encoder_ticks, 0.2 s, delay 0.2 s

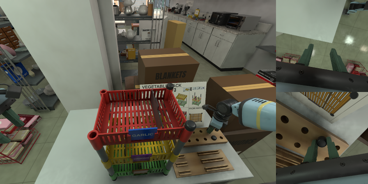R joints 90 63 -104 76 89 -59 -29, 471 -500 42, 0 0 -100, 68 -73 0, 25. L joints 145 70 -115 120 -74 93 136, 384 347 353, -1 0 -100, -100 4 1, 45. Torso joints 470. Base. Head -7 40. Camera 156 -11 659, 76 -10 -64, -13 -99 0
3076,2764,865,2909,3062,1378,1720,25,3695,2843,735,3418,1201,3103,3595,45,470,0,0,2048,1965,2502

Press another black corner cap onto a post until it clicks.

3153,2813,902,3030,3035,1268,1790,0,3695,2842,735,3417,1201,3103,3594,45,470,0,0,2048,1965,2503
